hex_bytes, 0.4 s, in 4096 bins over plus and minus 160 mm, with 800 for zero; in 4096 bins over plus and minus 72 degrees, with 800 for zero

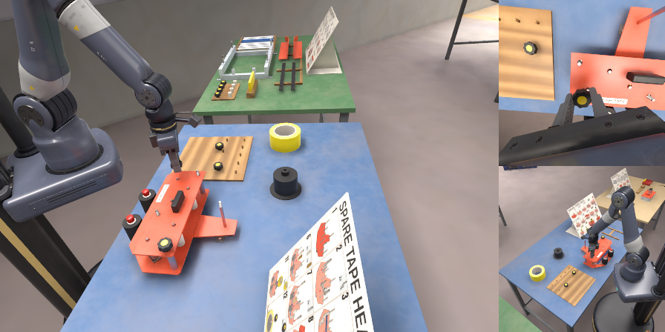R -255 489 674, 0 100 1, 24 1 -97, 31. Base. Camera 625, -6 61 79, 100 9 0

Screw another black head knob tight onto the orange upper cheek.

662B2B7637F47FE4C4FF9800800800
